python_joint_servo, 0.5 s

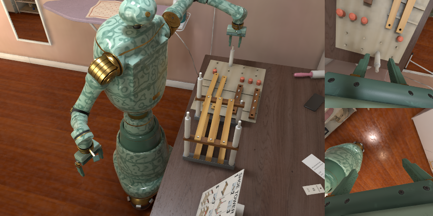R joints -24 11 56 133 141 164 74, 139 -479 120, 0 0 -100, 0 -100 0, 110. L joints 63 106 -77 93 123 -84 -59, 272 642 221, 0 -1 -100, -94 -35 0, 45. Torso joints 352. Base. Camera 942 -946 1305, -45 56 -70, 80 60 -3
right.servo_j([-0.422, 0.199, 0.972, 2.321, 2.461, 2.870, 1.292])
right.gripper.move(0.110)
left.servo_j([1.099, 1.853, -1.340, 1.616, 2.149, -1.464, -1.038])
left.gripper.move(0.045)
torso.move(0.352)
base.move(0.000, 0.000, 0.000)

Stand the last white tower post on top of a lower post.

left.servo_j([1.097, 1.835, -1.446, 1.379, 2.206, -1.381, -1.316])
